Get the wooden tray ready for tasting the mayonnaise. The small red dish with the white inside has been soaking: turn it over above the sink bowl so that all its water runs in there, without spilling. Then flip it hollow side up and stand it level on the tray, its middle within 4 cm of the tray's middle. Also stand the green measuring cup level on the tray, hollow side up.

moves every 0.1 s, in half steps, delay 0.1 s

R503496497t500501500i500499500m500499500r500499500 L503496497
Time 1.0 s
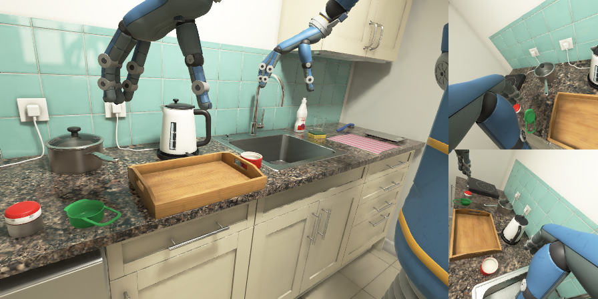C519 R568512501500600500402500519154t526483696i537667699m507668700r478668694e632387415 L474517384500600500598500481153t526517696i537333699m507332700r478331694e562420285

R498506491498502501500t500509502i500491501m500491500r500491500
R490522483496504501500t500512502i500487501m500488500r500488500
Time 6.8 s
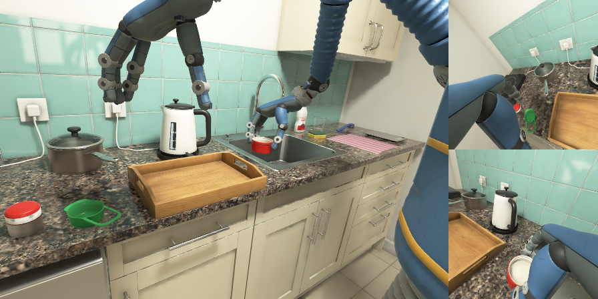C519 R554571497478594474423499564079t526522698i537627700m506626700r478620694e593418444 L475517384500600500598500481153t526517696i537333699m507332700r478331694e562419284

R614502603501552498500
R615504601501552498500e498516549
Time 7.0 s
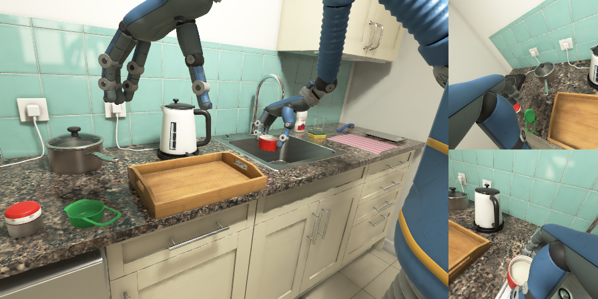C519 R562571505474594477434500575079t526522698i537627700m507626700r478620694e594417448 L474517385500600500598500481153t526517696i537333699m507332700r478331694e562420284

R612504598501550498500e497520547
R602506589501546498500
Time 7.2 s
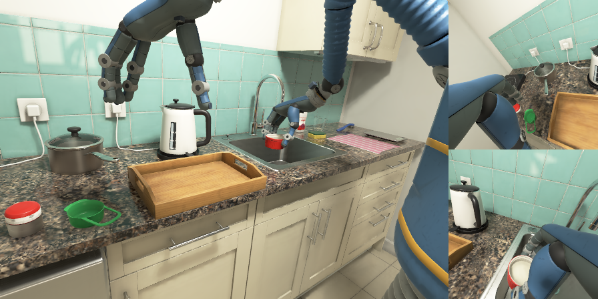C519 R571571514471594481445500584079t526522698i537627700m507626700r478620694e594418452 L474517385500600500598500481153t526517696i537333699m507332700r478331694e562420284

R590506579501540498500
R572504562501532496500
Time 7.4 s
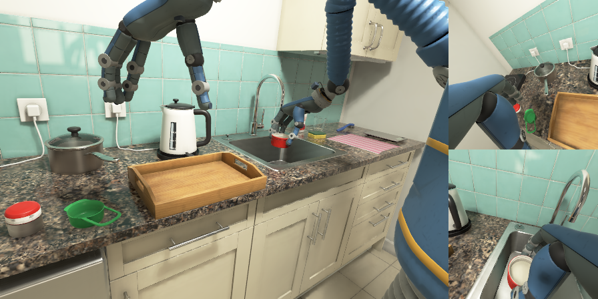C519 R579572522469594484456500590079t526522698i537627700m507626700r478620694e595419457 L474517384500600500598500481153t526517696i537333699m507332700r478331694e562420284

R555502547501524496500
R534500528503516497500
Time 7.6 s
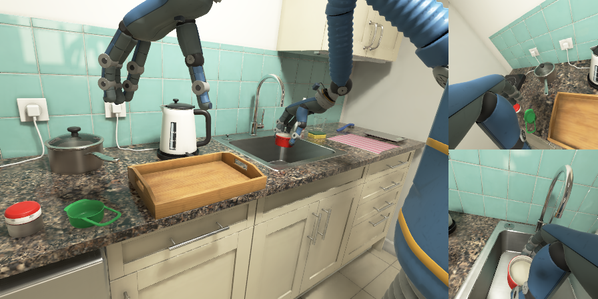C519 R584573527468594487464501593079t526522698i537627700m507626700r478620694e596420461 L474517385500600500598500481153t526517696i537333699m507332700r478331694e562420284

hold
hold
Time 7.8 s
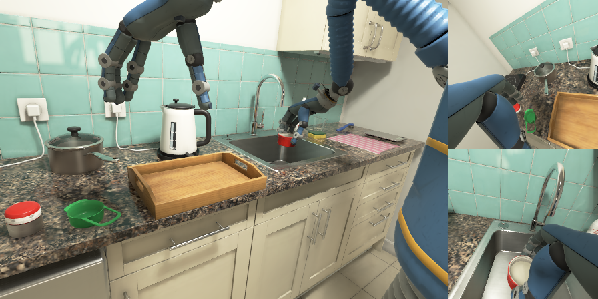C519 R587573530468594489468501595079t526522698i537627700m507626700r478620694e596420463 L474517384500600500598500481153t526517696i537333699m507332700r478331694e562420284

hold
hold
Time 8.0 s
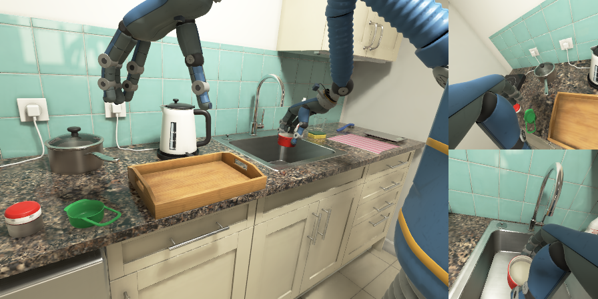C519 R587573530468594489469500595079t526522698i537627700m507626700r478620694e595421462 L474517384500600500598500481153t526517696i537333699m507332700r478331694e562420284

hold
R501494498502500492500
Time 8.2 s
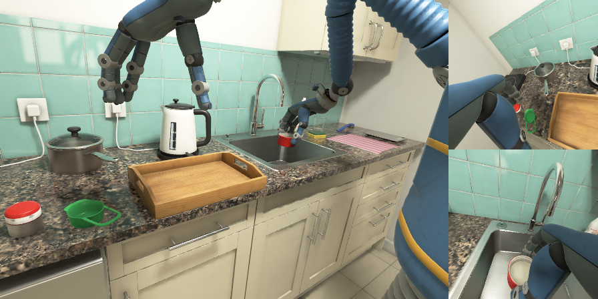C519 R587573530468594490469500595079t526522698i537627700m507626700r478620694e595421462 L474517384500600500598500481153t526517696i537333699m507332700r478331694e562420284

R499494498502498484500
R493490494506498473500
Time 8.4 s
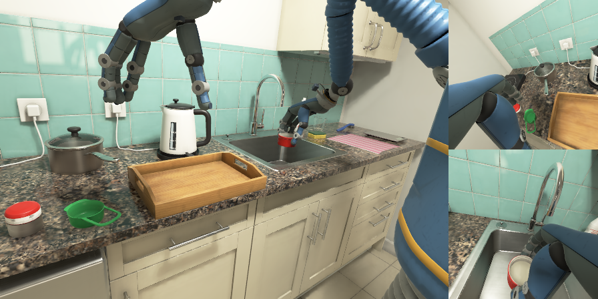C519 R587573530470595490469500595079t526522698i537627700m507626700r478620694e595421461 L474517385500600500598500481153t526517696i537333699m507332700r478331694e562420284

R490488493509498461500e472498392
R487484494513498456500e470502377
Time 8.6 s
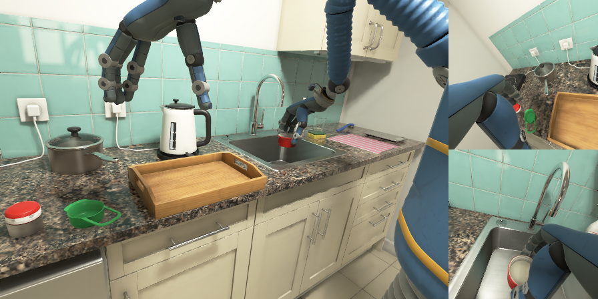C519 R587574530477597490469502595079t526522698i537627700m507626700r478620694e594420457 L474517385500600500598500481153t526517696i537333699m507332700r478331694e562420284

R487484494514496452500
R489484495514496452500
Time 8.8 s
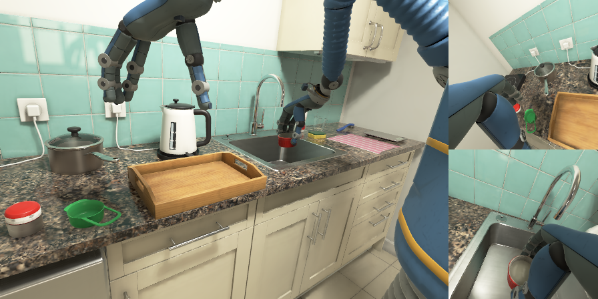C519 R587573530489599493469503595079t526522698i537627700m507626700r478620694e592419448 L474517384500600500598500481153t526517696i537333699m507332700r478331694e562420284

R489484495513496454500
R490482497514496456500
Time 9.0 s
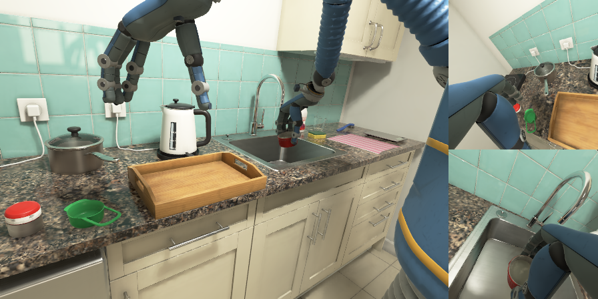C519 R587573529503600496468505595079t527522698i537627700m507626700r478620694e591418440 L474517384500600500598500481153t526517696i537333699m507332700r478331694e562420284

R488480497514496458500
R489478495514496458500
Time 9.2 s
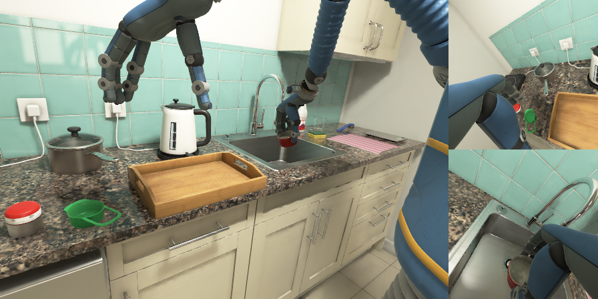C519 R587572530515599500468505595079t527522698i537627700m507626700r478620694e591418434 L474517385500600500598500481153t526517696i537333699m507332700r478331694e562420284

R489478495511496460500
R490478493511496460500
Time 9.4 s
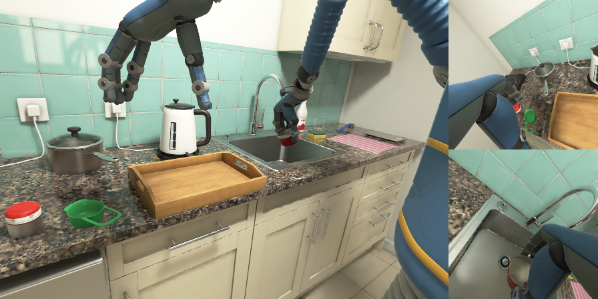C519 R586570530527596503469506595079t527522698i537627700m507626700r478619694e591418430 L474517384500600500598500481153t526517696i537333699m507332700r478331694e562420284

R489480495511496462500
R491480495511496462500
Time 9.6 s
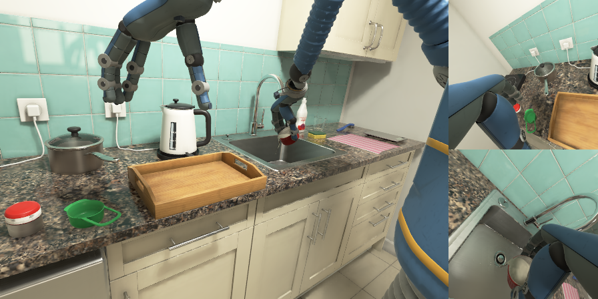C519 R586569530538592506469506595079t527522698i537627700m507626700r478620694e591418429 L474517384500600500598500481153t526517696i537333699m507332700r478331694e562420284

R491478495511496462500
R491476493511496460500e479526507
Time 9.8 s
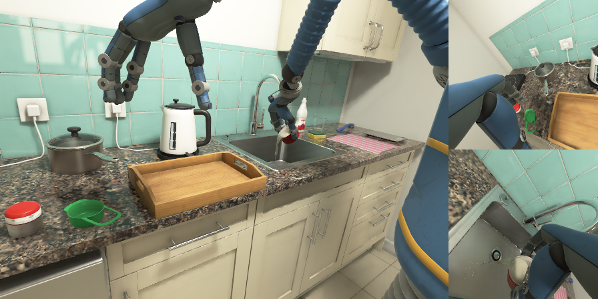C519 R586567530548587510469507595079t527522698i537627700m507626700r478619694e590419427 L474517384500600500598500481153t526517696i537333699m507332700r478331694e562420284

R493476494509496459500e477532508
R493474494509496459500e473538507
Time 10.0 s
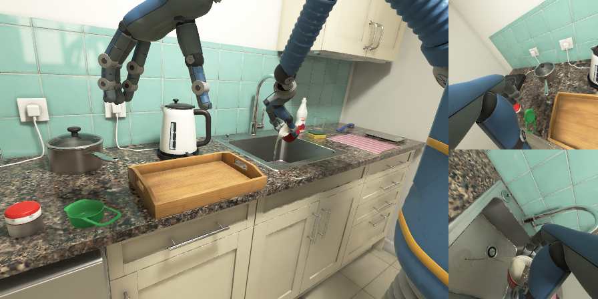C519 R585565530558581513469507595079t527522698i537627700m507626700r478619694e589421426 L474517384500600500598500481153t526517696i537333699m507332700r478331694e562419284

R493474494509496459500e470546502
R495472495511496460500e467550499
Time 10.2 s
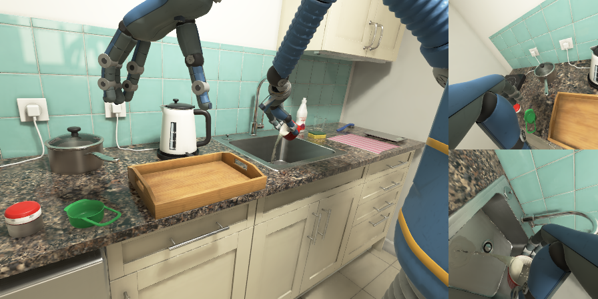C519 R585563530566573515469508595079t527522698i537627700m507626700r478619694e587424426 L474517384500600500598500481153t526517696i537333699m507332700r478331694e562419284

R495472495511496460500
R497472495511498460500e468550512
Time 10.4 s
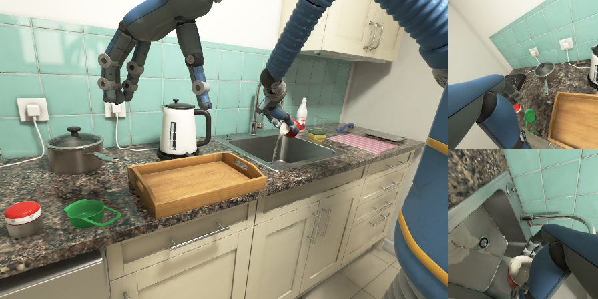C519 R585560529574565518469508595079t527522698i537627700m507626700r478619694e585427425 L474517384500600500598500481153t526517696i537333699m507332700r478331694e562420284

R497470495511498460500e471548523
R497470495511498460500e472548525
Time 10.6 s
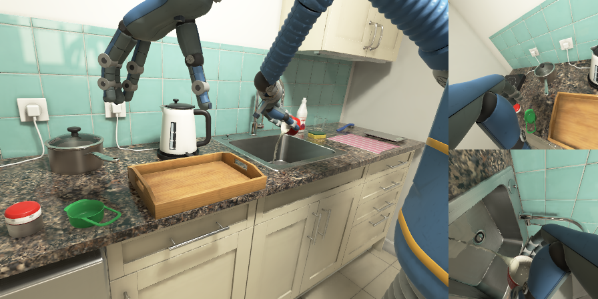C519 R585558529581555521470509595079t527522698i537627700m507626700r478619694e583430425 L474517384500600500598500481153t526517696i537333699m507332700r478331694e562419284

R497468495511498460500e473548528
R499466496511498460500e473552530
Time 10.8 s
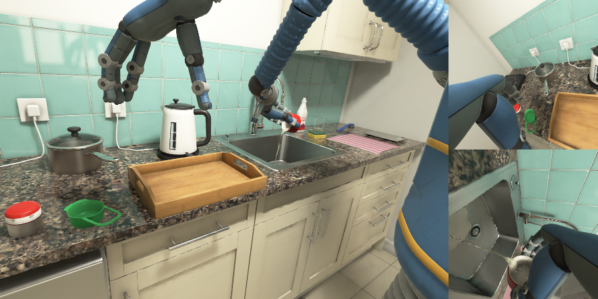C519 R585555529586545523470509595079t527522698i537627700m507626700r478620694e581433426 L474517384500600500598500481153t526517696i537333699m507332700r478331694e562419284

R499464496511498460500e473554523
R501460496512498458500e470564510
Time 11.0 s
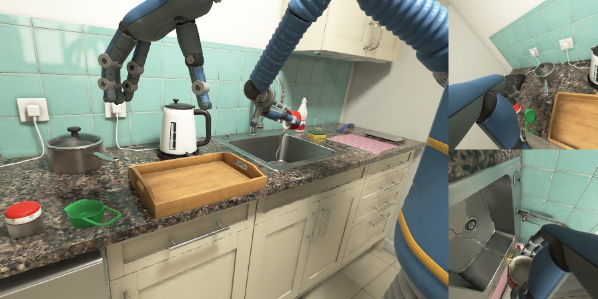C519 R585552529591535525471509595079t527522698i537627700m507626700r478619694e579436428 L474517384500600500598500481153t526517696i537333699m507332700r478331694e562419284

R501458496513498456500e468570503
R501454496516496452500e471568515
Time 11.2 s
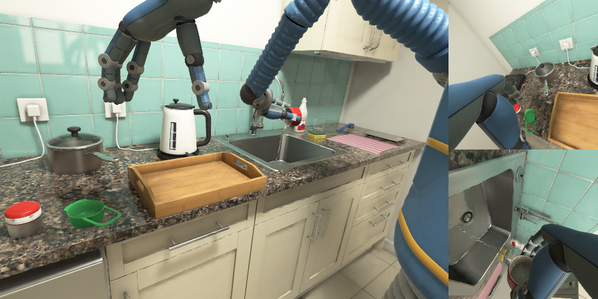C519 R585549529594523526471509595079t527522698i537627700m507626700r478619694e578440428 L474517384500600500598500481153t526517696i537333699m507332700r478331694e562419284

R501450496516496451500e474566520
R503446497517496449500e475566514
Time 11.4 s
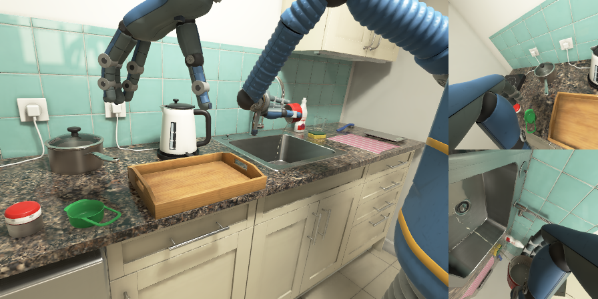C519 R585544529596510528471509595079t527522698i537627700m507626700r478619694e576444428 L474517384500600500598500481153t526517696i537333699m507332700r478331694e562419284

R504442499517498449500e476570506
R507438498517498449500e479560515
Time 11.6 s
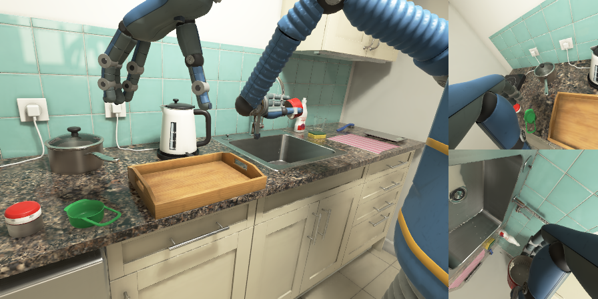C519 R585539529596495529471508595079t527522698i537627700m507626700r478619694e574448429 L474517384500600500598500481153t526517696i537333699m507332700r478331694e562419284

R507436498517498449500e482554518
R509434498517498449500e484552512
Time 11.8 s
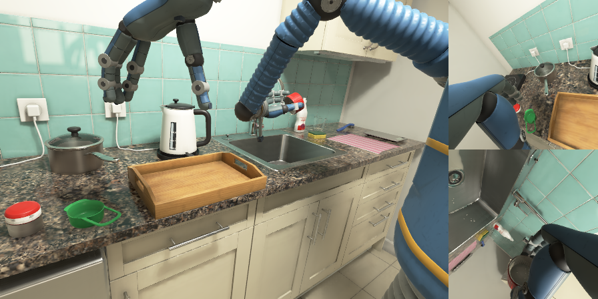C519 R585534529594481529472508596079t527522698i537627700m507626700r478619694e573452429 L474517384500600500598500481153t526517696i537333699m507332700r478331694e563419284

R511430499519498449500e484556499
R511428499519498449500
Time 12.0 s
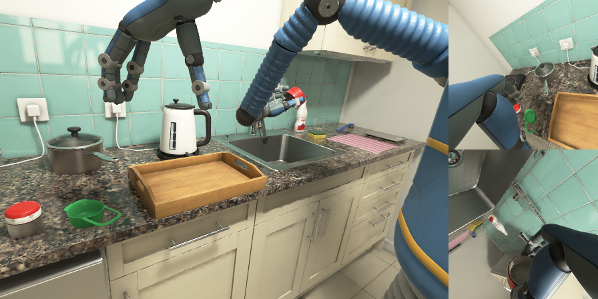C519 R585528529590467529472507596079t527522698i537627700m507626700r478619694e572455430 L474517384500600500598500481153t526517696i537333699m507332700r478331694e563419284

R511424499519498449500i499480497m501487497
R511422499519498449500
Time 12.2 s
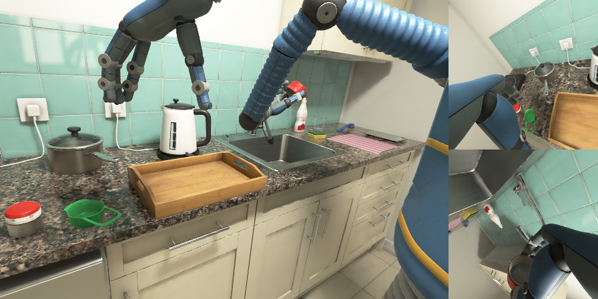C519 R586522530584453527472506596079t527522698i537627700m507626700r478619694e571458429 L474517384500600500598500481153t526517696i537333699m507332700r478331694e562419284

R512424501518498451500
R510432501516498459500
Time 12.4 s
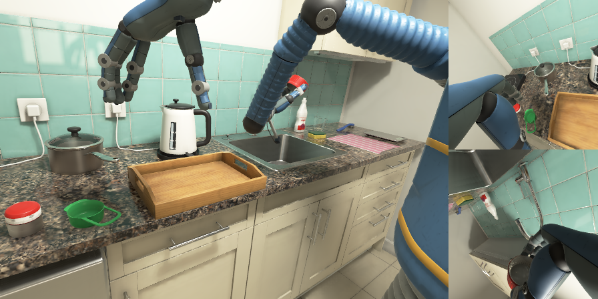C519 R586515530577441525473505596079t527522698i537627700m507626700r478620694e570461427 L474517384500600500598500481153t526517696i537333699m507332700r478331694e562419284

R508446500511498468500
R507464498
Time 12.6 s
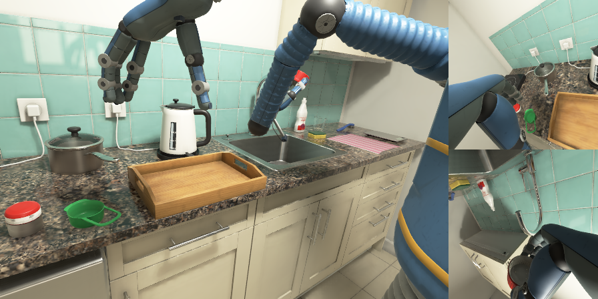C519 R586509530569431522472504596079t527522698i537627700m507626700r478619694e569464425 L474517384500600500598500481153t526517696i537333699m507332700r478331694e562419284

R505480497503500490500
hold
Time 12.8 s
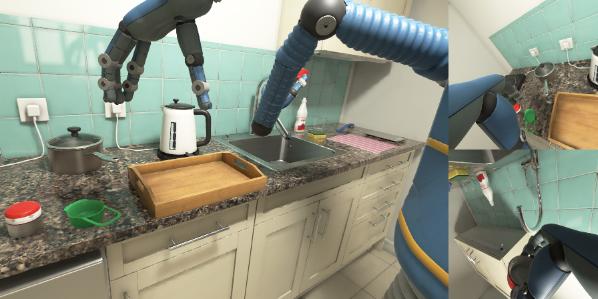C519 R586506530565427521472503596079t527522698i537627700m507626700r478619694e569465424 L474517384500600500598500481153t526517696i537333699m507332700r478331694e562419284

hold
hold
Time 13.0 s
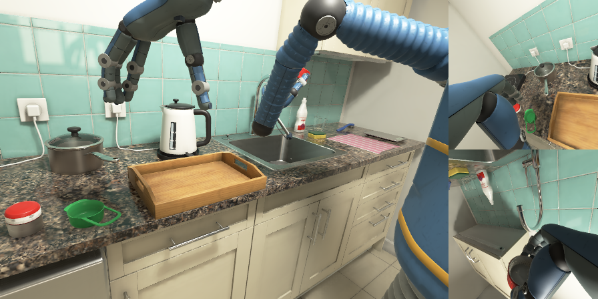C519 R586506530564426521472504596079t527522698i537627700m507626700r478619694e569465424 L474517384500600500598500481153t526517696i537333699m507332700r478331694e562419284

R501500496498498508500e499500510 Lt500496501i500504501m500504500r500504500
R500508494494496515500e502488507 Lt500489502i500512501m500512500r500512500
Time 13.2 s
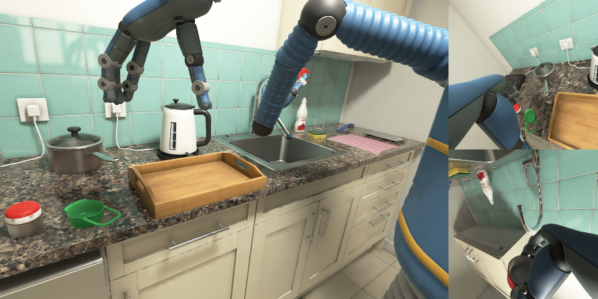C519 R586506530564426521473504596079t527522698i537627700m507626700r478619694e569465424 L474517384500600500598500481153t526517696i537333699m507332700r478332694e562419284

R496516491490494528500e507470506 Li500512501m500512500r500512500
R493524490485492537500e512450516 Lt500487500i500511500m500512500r500512500
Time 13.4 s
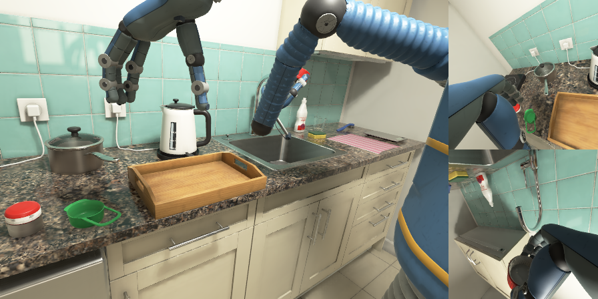C519 R586507530567429523471504596079t527522698i537627700m507626700r478619694e569464424 L474517384500600500598500481141t527509698i537343700m507341700r478340694e562419284

R489526488482490543500e517434528 Lt500490500i500511500m500512500r500512500
R489530487481488546500e522428527 Lt500490500i500511500m500512500r500512500
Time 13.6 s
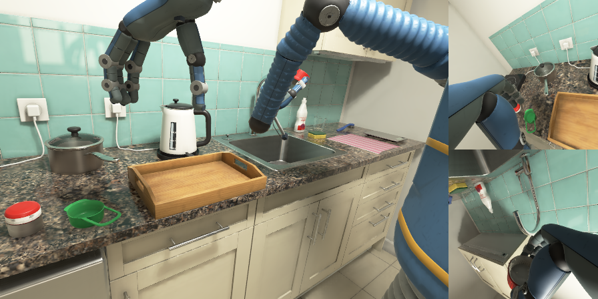C519 R586510529573438528468505595079t527522698i537627700m507626700r478619694e570460424 L474517384500600500598500481127t527502698i537349700m507348700r478347694e562419284

R490530485481488546500e525426528 Lt500489500i500511500m500512500r500512500
R488530482478488548500e530422540 Lt500489500i500504500m500505500r500505500
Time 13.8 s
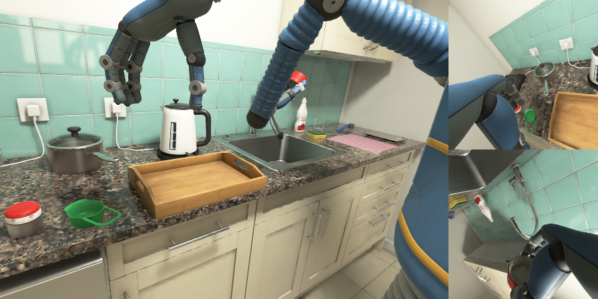C519 R585514529579449534464506593079t527522698i537627700m507626700r478619694e572453426 L474517384500600500598500481113t527496698i537357700m507356699r478356694e562419284

R487528480478490548500e532422540 Lt500497500i500504500m500505500r500505500
R485528479476490547500e535424531 Lt500498500i500503500
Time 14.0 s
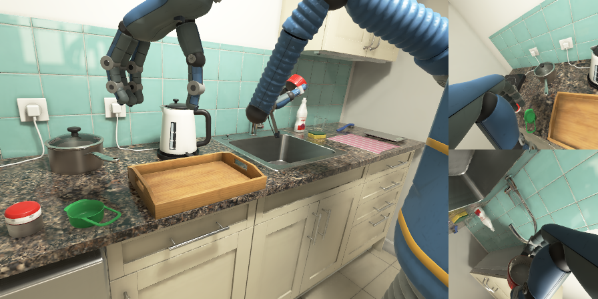C519 R584517528583462540460507591079t527522698i537627700m507626700r478619694e575446427 L474517384500600500598500481102t527489698i537360700m507360700r478360694e562420284

R484528477477490545500e534432518 Li500501500m500501500
R480528474475490545500 Lt500490500i500505500m500502500
